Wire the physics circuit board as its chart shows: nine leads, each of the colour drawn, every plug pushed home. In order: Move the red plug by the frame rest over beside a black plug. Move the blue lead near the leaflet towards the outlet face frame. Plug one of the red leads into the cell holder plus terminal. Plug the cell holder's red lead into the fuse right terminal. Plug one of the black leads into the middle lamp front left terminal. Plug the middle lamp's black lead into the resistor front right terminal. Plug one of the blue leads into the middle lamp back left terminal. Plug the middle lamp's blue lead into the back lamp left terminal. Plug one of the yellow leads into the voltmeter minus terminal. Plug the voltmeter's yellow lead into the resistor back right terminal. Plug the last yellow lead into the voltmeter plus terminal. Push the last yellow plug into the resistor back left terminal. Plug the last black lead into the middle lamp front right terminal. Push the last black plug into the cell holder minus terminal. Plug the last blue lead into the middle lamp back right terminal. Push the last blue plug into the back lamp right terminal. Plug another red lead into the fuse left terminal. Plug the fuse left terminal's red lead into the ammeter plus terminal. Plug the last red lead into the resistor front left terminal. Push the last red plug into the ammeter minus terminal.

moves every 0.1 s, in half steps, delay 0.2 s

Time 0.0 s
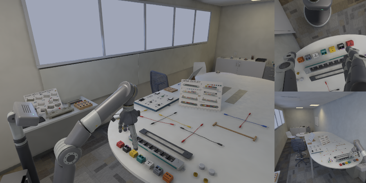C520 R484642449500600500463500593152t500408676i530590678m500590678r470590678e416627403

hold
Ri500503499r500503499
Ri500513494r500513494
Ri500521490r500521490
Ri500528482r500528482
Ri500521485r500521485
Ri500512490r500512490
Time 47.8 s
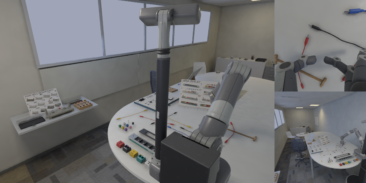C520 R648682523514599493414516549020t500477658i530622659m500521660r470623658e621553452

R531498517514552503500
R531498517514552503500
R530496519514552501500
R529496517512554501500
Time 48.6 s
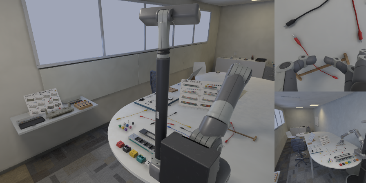C520 R661681532510599504480498598020t500477658i530622659m500521660r470623658e624556453

R531496517516552501500
R528496519518550502500
R528496519520550504500
R531498517522550506500
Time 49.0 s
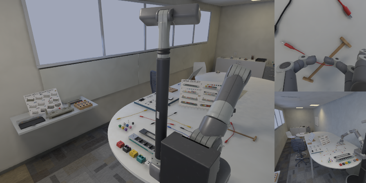C520 R668680536511599511521487597020t500477658i530622659m500521660r470623658e624557454

R531498517524548506500
R531498517526548506500
R531496517527546508500
R531496517529544511500
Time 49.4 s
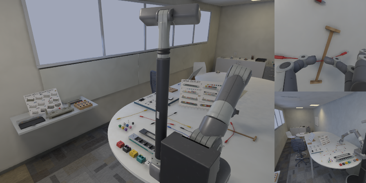C520 R675680540513596523557474578020t500477658i530622659m500521660r470623658e625557454

R533498517531542511500
R533498517531542513500
R532498519533540515500
R534500521537536517500
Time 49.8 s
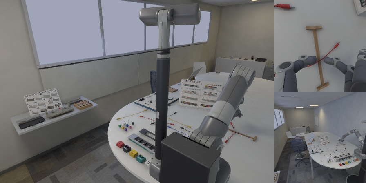C520 R682679545516591539582466546020t500477658i530622659m500521660r470623658e628558451

R536502519538534519500
R538500519538532519500
R540502524538530521500
R542504526536526521500
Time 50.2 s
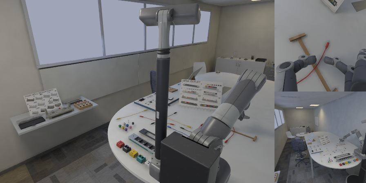C520 R690679550518580557595471511020t500477658i530622659m500521660r470623658e636562445

R544510526533520517500
R538516521525512512500
R521522512513506507500
R504522504
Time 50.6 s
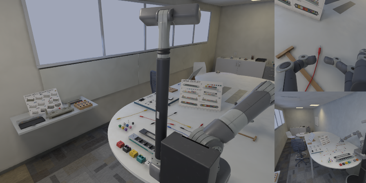C520 R699680556519568571598485488020t500477658i530622659m500521660r470623658e651574434

R496514502
hold
hold
hold
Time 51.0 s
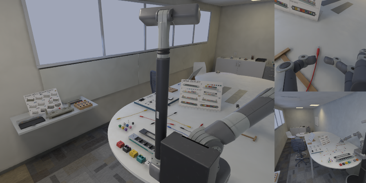C520 R701684557519565573598488486020t500477658i530622659m500521660r470623658e656582432

hold
R501506512
R502514524500504500500
R503522532500508498500
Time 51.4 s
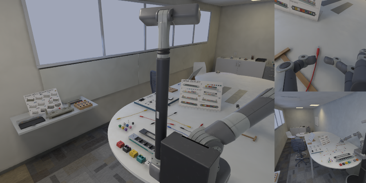C520 R701684557519565573598488486020t500477658i530622659m500521660r470623658e656582432

R503524536500508498500
R503526534500508498500
R503530530500506500500
R502530518500504500500
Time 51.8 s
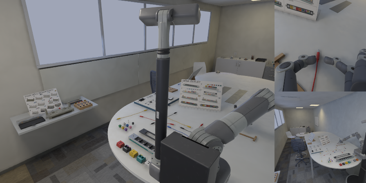C520 R702689564523565573597487481020t500477658i530622659m500521660r470623658e654586439

R501526508
R500520500
R500510500t500504500i500503497m500496500
R500506500t500505500m500495500
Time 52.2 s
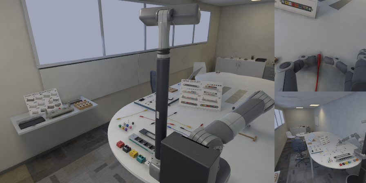C520 R702696568524565572597487479020t500477658i530622659m500521660r470623658e654591445

hold
Rt500504500i500503497m500495500
R500500498t500503500m500495500r500501499
R500500498500500500500t500503500m500495500
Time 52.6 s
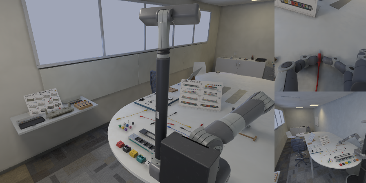C520 R702696568525565572597487479012t500481658i530621660m500516660r470624658e654592446

R500500500t500504500m500495500
Rt500504500m500495500
Rt500499500m500499500
Rt500504497i500502498m500491494r500499500
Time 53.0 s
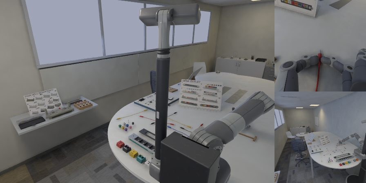C520 R702696568525565572597486479005t500483658i530621660m500512660r470623658e654592446

Rt500510493i500498501m500482488r500496503
Rt500514490i500495504m500477483r500493506
Ri500493505m500477484r500491507
R498500502t500516490i500495504m500476483r500491507
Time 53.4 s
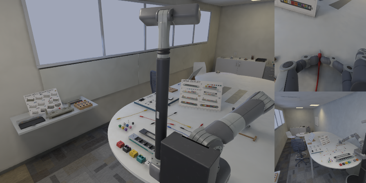C520 R702696568525565572597486478004t500484658i530617663m500511660r470620661e654592446

R496496502i500497502r500491507
R496486502i500499500r500492506
R498480502r500492506
R500486502
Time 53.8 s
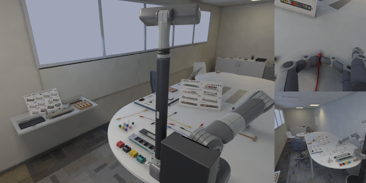C520 R702695567525565572597486478004t500484658i530608670m500511660r470615665e654591446

Rt500512492i500503498m500480487r500497502
Rt500509495i500503498m500485491r500497502
Rt500507496m500487493r500498501
Ri500504497
